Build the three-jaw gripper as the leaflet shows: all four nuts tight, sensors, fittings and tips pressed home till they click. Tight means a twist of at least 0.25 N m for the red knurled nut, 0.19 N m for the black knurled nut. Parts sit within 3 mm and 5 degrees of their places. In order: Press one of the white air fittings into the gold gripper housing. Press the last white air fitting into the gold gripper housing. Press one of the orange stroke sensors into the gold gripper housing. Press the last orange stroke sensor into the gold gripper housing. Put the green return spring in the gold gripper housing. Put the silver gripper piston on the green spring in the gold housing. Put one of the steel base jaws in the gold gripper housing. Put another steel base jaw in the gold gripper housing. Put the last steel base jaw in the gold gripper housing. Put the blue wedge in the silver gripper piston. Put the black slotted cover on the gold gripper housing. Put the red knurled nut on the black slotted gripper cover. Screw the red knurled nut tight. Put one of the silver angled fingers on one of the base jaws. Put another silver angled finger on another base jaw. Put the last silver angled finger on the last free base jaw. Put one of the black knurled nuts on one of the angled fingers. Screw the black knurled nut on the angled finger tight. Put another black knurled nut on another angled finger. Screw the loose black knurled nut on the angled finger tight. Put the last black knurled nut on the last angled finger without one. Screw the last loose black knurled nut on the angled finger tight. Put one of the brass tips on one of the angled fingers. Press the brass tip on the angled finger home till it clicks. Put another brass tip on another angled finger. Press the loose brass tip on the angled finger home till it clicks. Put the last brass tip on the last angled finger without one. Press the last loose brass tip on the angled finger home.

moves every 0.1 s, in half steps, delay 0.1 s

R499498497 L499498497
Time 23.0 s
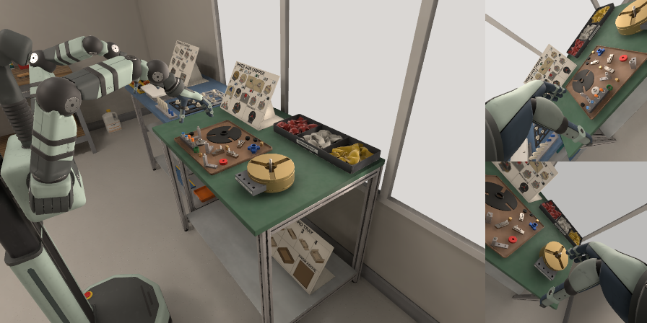C532 R453600490500600500588500548081t513490603i518589604m503589605r489590602e389552422 L389603576499600500413499451081t513510603i518411604m503411605r489410602e301561556

R499494497 L499494497
R499484497e501486503 L499484497e504484501
R499470497e504470501 L499470497e502470501
R497456497e501460503 L497456497e503458499
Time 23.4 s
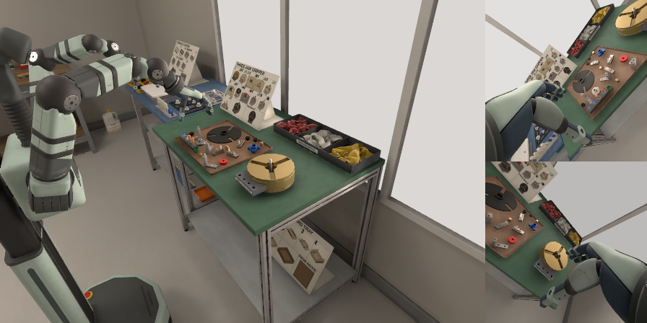C532 R453598490500600500588500548081t513490603i518589604m503589605r489590602e388551422 L389600576499600500413499451081t513510603i518411604m503411605r489410602e301560556

R497448497e499458504 L497446497e504456495
R499448497e501458504 L499448497e506456496
R499456497e503460503 L499456497e504458499
R499462497e503460503 L499460497e504460501
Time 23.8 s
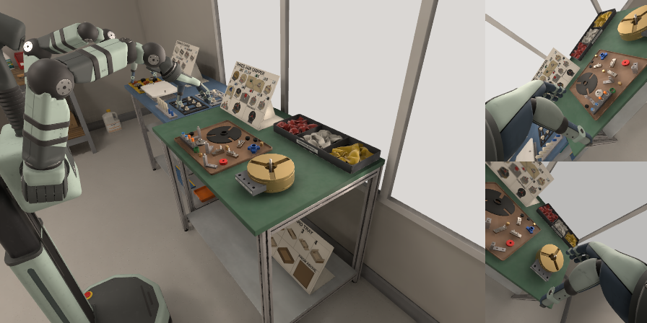C532 R453587490500600500588500548081t513490603i518589604m503589605r489590602e388542422 L389589576499600500413499451081t513510603i518411604m503411605r489410602e301550555

R499460497e501460503 L499458497e504460501
R499458497e501460503 L499458497e504460501
R499458497e504460501 L499460497e504460501
R499458497e503460503 L499458497e502458501
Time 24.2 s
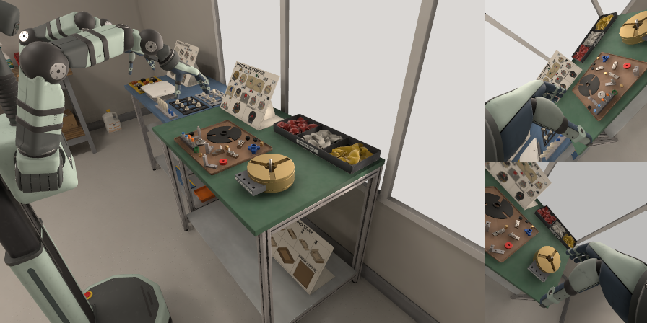C532 R453578490500600500588500548081t513490603i518589604m503589605r489590602e388533422 L389581576499600500413499451081t513510603i518411604m503411605r489410602e301541555

R499458497e503460503 L499458497e502458501
R499466497e504460499 L499466497e501462504
R497480497e507472498 L497480497e502474507
Re504490499
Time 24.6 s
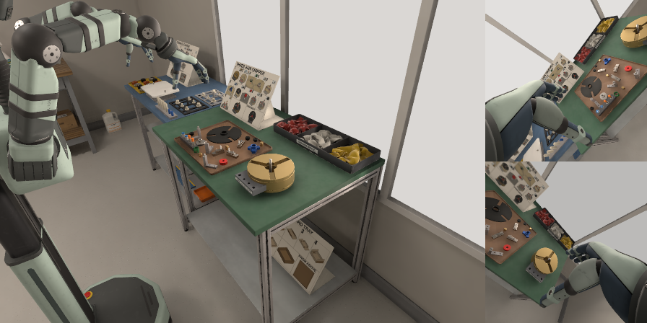C532 R453570490500600500588500548081t513490603i518589604m503589605r489590602e388524422 L389573576499600500413499451081t513510603i518411604m503411605r489410602e301532555

L499498497
hold
hold
R499498496
B502499497
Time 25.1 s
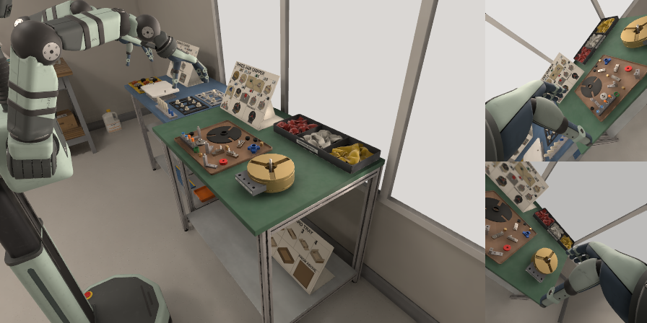C532 R453570490500600500588500548081t513490603i518589604m503589605r489590602e389523422 L389573576499600500413499451081t513510603i518411604m503411605r489410602e301531556

B508497487
B518495472
B528492456
B535488444
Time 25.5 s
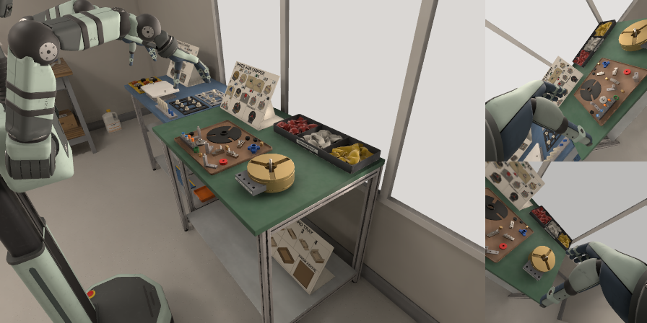C532 R456569485501600500590499544081t513490603i518589604m503589605r489590602e391523420 L396572573500600500411500455081t513510603i518411604m503411605r489410602e309531557

B540486437
B544484431
B544484429
B542485433
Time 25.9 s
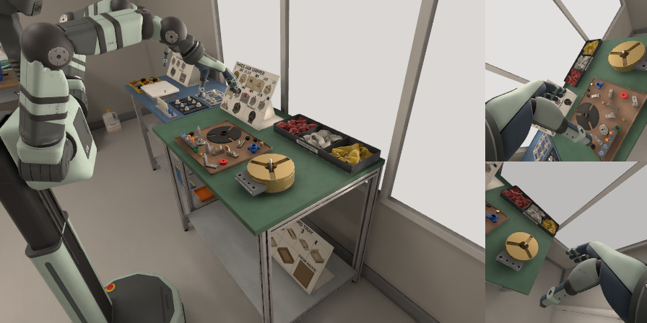C532 R480571461500600500596500526081t513490603i518589604m503589605r489590602e401523409 L437573559499600500404499472081t513510603i518411604m503411605r489410602e346531559

B536488442
B530490451
B522493465
B513496480
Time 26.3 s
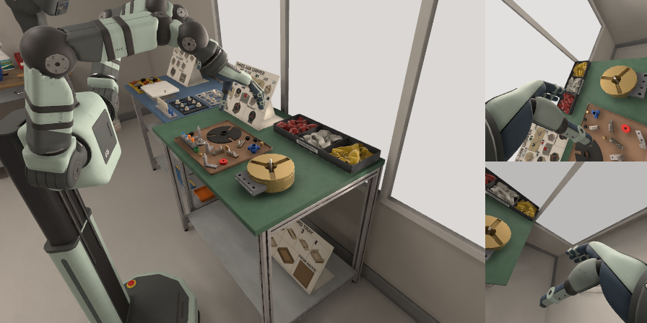C532 R495571433500600500600500509081t513490603i518589604m503589605r489590602e407522397 L471573537499600500400499490081t513510603i518411604m503411605r489410602e381531555

hold
hold
hold
hold
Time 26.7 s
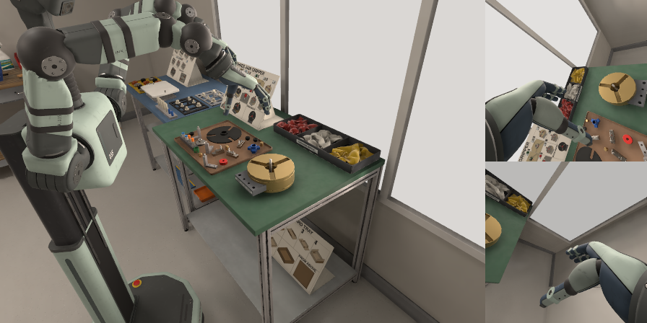C532 R497570427500600500600500505081t513490603i518589604m503589605r489590602e409522394 L476573533499600500400499494081t513510603i518411604m503411605r489410602e387531553

hold
hold
hold
hold
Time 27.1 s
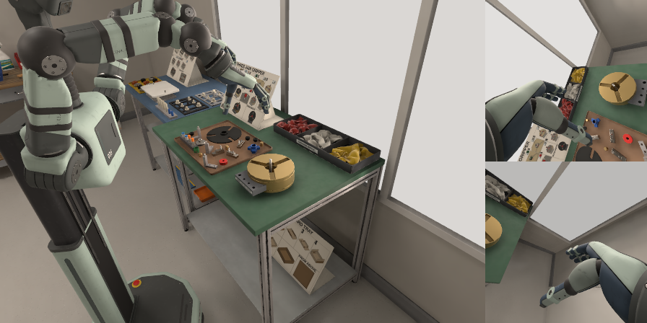C532 R497570428500600500600500505081t513490603i518589604m503589605r489590602e409523394 L476573533499600500400499494081t513510603i518411604m503411605r489410602e388531553

hold
hold
hold
Lr500506501
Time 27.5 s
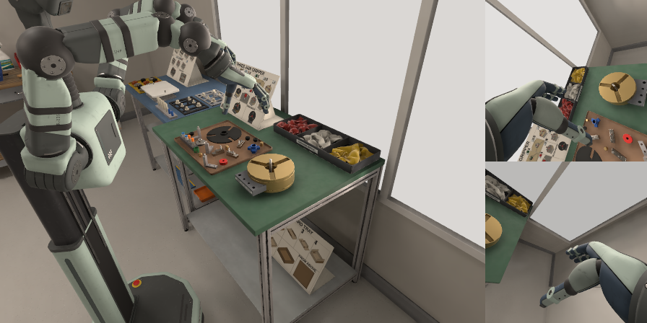C532 R496570428500600500600500505081t513490603i518589604m503589605r489590602e409522394 L475573533499600500400499494081t513510603i518411604m503411605r489410602e388531553

Li501500500m501500500r500528499
Li502500500r501552479
Lm502500500r502549457
Lr500529459
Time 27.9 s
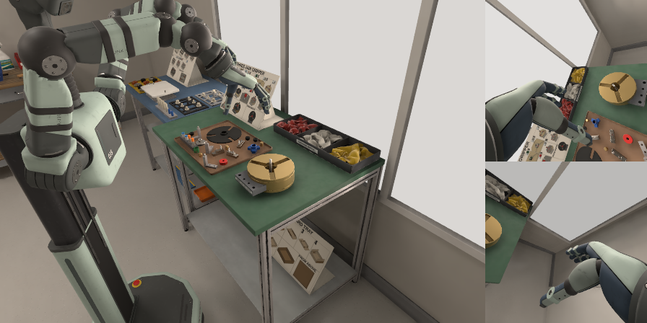C532 R497570428500600500600500505081t513490603i518589604m503589605r489590602e409523394 L476573533499600500400499494081t513510603i519411604m504411605r491438600e388531553

Lr500506474
Lr501499490
Lr501500495
R499500497 L498496499t500497501i500506501m500503500r501500497
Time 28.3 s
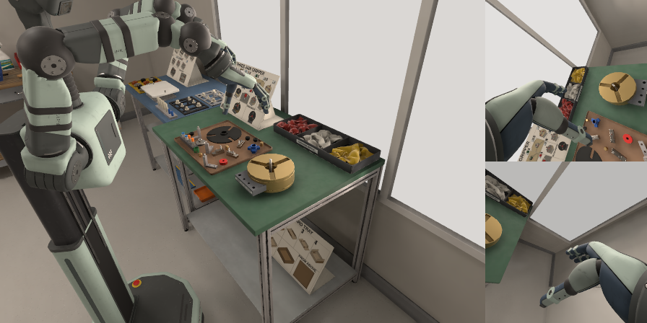C532 R497570428500600500600500505081t513490603i518589604m503589605r489590602e409522394 L476573533499600500400499494081t513511603i520411604m505411605r491466558e388531553

R497500497 L499488504t500494501i500509501m500507500
R496498494 L501488517t500491501i500511501m500510500e510508508
R497498491 L502502539t500489501i500511500m500511500e512520521
R497500489 L505522561500498500500t500489500i500511500m500511500e511532535
